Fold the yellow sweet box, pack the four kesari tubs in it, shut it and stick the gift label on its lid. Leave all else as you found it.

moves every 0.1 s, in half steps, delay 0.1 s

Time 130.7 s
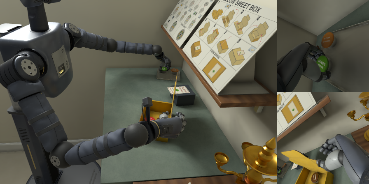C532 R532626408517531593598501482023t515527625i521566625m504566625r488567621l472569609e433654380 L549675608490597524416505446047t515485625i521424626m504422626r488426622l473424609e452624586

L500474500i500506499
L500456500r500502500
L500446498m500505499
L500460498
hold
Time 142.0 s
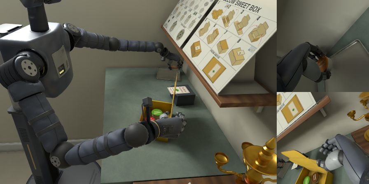C532 R532626408517531593598501482023t515527625i521566625m504566625r488567621l472569609e434655380 L569666604520594526402521500049t515485624i521423625m504420625r487426621l473424609e457620584

hold
hold
L486480448500504500500e478494520
L469462398500508500500e462492534
L460464375500510500500
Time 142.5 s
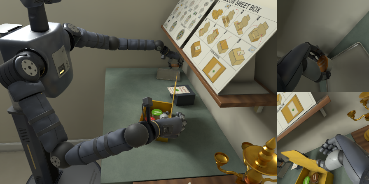C532 R533626408517531593598501482023t515527625i521566625m504566625r488567621l472569609e434654380 L567663597520594526402520502049t515485624i521423625m504420625r487426621l473424609e452619588

L458476371500508500500
L458484371500508502500
L458486371500510502500
L456486370500510502500
L454488370500510502500
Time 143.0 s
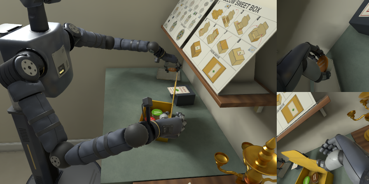C532 R532626408517531593598501482023t515527625i521566625m504566625r488567621l472569609e434654380 L556657562522594524403520510049t515485624i521423625m504420625r487426621l473424609e449622589

L454488372498510500500e516514480
L452488374498510500500e521516474
L451488376500510500500e526522467
L447490375500510502500e533524457
L445488375500510502500e536524452
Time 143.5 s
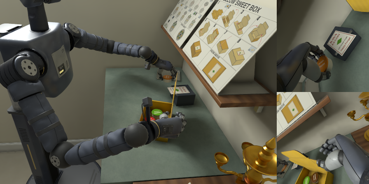C532 R532626408517531593598501482023t515527625i521566625m504566625r488567621l472569609e434655380 L542654528525594522404521519049t515485624i521423625m504420625r487426621l473424609e455628581

L443490377500510500500e536526444
L441492379500508500500e535528436
L443494379500508502500e538526426
L456500374500510502500
L468508370500510500500
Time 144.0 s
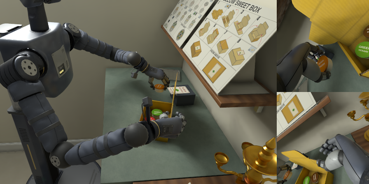C532 R532626408517531593598501482023t515527625i521566625m504566625r488567621l472569609e434655380 L527651494526595520406520527049t515485624i521423625m504420625r487426621l473424609e466635561

L481514367500510500500
L489520368500510500500e530512393
L492524370500510500500e522506396
L494526377498508500500e513506399
L493530397498508500500e503506416
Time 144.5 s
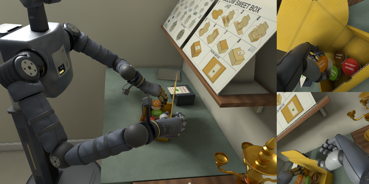C532 R532626408517531593598501482023t515527625i521566625m504566625r488567621l472569609e434654380 L523656458527594518409520536049t515485624i521423625m504420625r487426621l473424609e472638532

L497534421500508500500e497506437
L498534449e494508461
L497534472498502500500
L499538490498502500500
L500540498
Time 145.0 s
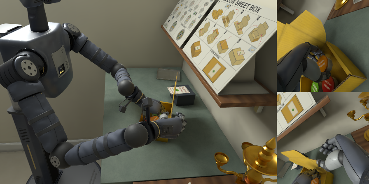C532 R532626407517531594598501482023t515527625i521566625m504566625r488567621l472569609e434655380 L522666442528595516410520539049t515485624i521423625m504420625r487426621l473424609e471641522

L500538502
L500532500
L500524500
L500514500t499493500i501503500m500504500
L500508500t500498500i500501500m500501500
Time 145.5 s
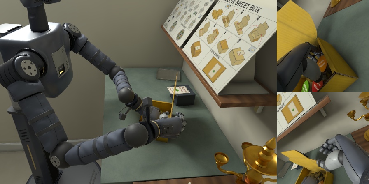C532 R532626408517531593598501482023t515527625i521566625m504566625r488567621l472569609e434655380 L522674442528595516410520540049t515485624i521423625m504420625r487426621l473424609e468644523

Lt500501500i500499500m500499500r500499500l500499500
Lt500502500i499498500m500498500r500497500l500497500
Lt500503500i500496500m500497500r500496500l500496500
Lt500504500i500495500m500496500r500495500l500495500
Lt500508500i500490500m500492500r500487500l500487499
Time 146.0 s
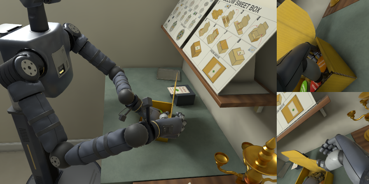C532 R532626407517531593598501482023t515527625i521566625m504566625r488567621l472569609e434655380 L522675442528595516410520540055t515488625i521420626m504417625r487423621l473421609e468644523

Lm500494500r500488500
Lt501506500
Lt501505500
hold
hold
hold
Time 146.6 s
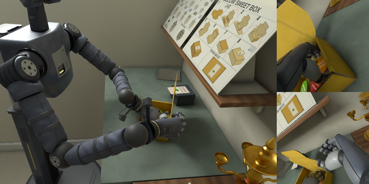C532 R532626408517531593598501482023t515527625i521566625m504566625r488567621l472569609e434655380 L522675442528595516410520540071t514496625i521411626m504411625r487410621l473409608e468644522

L500500502t501502499
R500502500 L500496502e502492502
Re495494509 L500486502e502482502
Re491486511 L500474500t500499500e502474500
Re489480509 L500470500e500470500
Re487478509 L500468500t500498501e500466500
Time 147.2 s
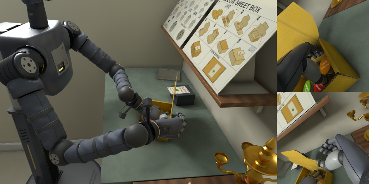C532 R532626407517531593598501482023t515527625i521566625m504566625r488567621l472569609e432652382 L522670442528595516410520540072t515497624i521411626m504411625r487410621l473409608e469639523

Re487478507 L498468500e500468500
R500500502e489480507 L500472500e500472500
Re493484505 L500480500e500480500
R500498500 L500488500e500488500
hold
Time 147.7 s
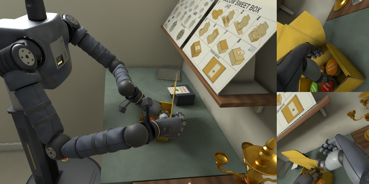C532 R532626408517531594598501482023t515527625i521566625m504566625r488567621l472569609e430647383 L522664442528595516410520540070t515496625i521411626m504411625r487410621l473409608e469632523

R500500500
hold
hold
R502500504 L498494500500500498500t500501500m500501500
R508504521500502500500 L490462503494500495500t500498500i500501500
R515512542 L479428508489500491500t500493500i500503500m500502500
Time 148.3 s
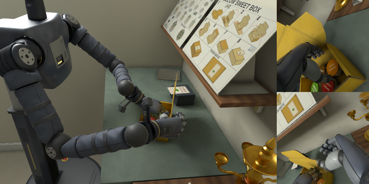C532 R533626409518531593598501481023t515527625i521566625m504566625r488567621l472569609e430647384 L521661442530594515411522539070t515496625i521411626m504411625r487410621l473409608e469632524

R511518560500502500500 L475406511485498488500t500498500i500501500m500501500
R504520569 L475398511483498488500t500502500m500499500e512484515
R504522571500502500500 L479394506483500486500i500499500m500499500e517478510
R511522566e497510524 L490394501485500486500e518474500
R510518553e499502506 L508396497485498488500e521470492
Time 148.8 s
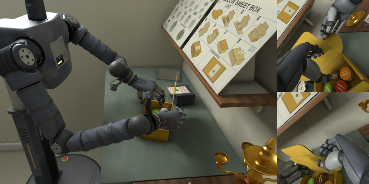C532 R536632427519531593598501480023t515527625i521566625m504566625r488567621l472569609e430651393 L516633443541591501414538534069t515495625i521412626m504411625r487410621l473409608e472628527

R507514541t500505500i500496500m500496500r500496500l500495500e500500504 L523398492483498488500e523466489
R504508523t500506500i500495500m500495500 L539412490485500488500
Ri500495500m500495500r500495500l501494500 L553430490487500489500
R500500500t500505500i500494500m500495500r500495500l501494500 L561458493487500490500
Rt500505500i500495500m500495500r500495500l500494500 L557484494489500491500
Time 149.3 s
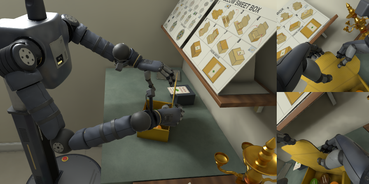C532 R537634432519531593598501480011t515533625i521560626m504560625r488561621l473562609e430651394 L528612441550586489418551528069t515495625i521412626m504411625r487410621l473409608e477620525

Rt500505500i500494500m500495500r500495500l500495500 L534498498
Rt500505500i500494500m500495500r500495500l500494500 L510500499
Rt500505500i500494500m500495500r500495500l500494500
Ri500496500m500497500r500495500
Rt502514494i499492496m500497498r500494500l500496500
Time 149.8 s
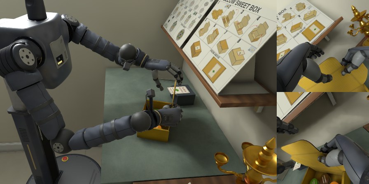C532 R537634432519531593598501480000t515538625i521553626m504554626r487554622l472553610e430651394 L532611440552584487420554526069t515495625i521412626m504411625r487410621l473409608e477620525

Rt504528486i499486493m501494496r501494499l501498499
Rt505538479i498481490m501492495r501494497l501497499 L506510503498500500500
Rt505536480r501494497 L514530504494500495500
Ri497480490m500492496l500499500 L515542506494500495500
R500500500r501495498 L508540505494500495500e488520519
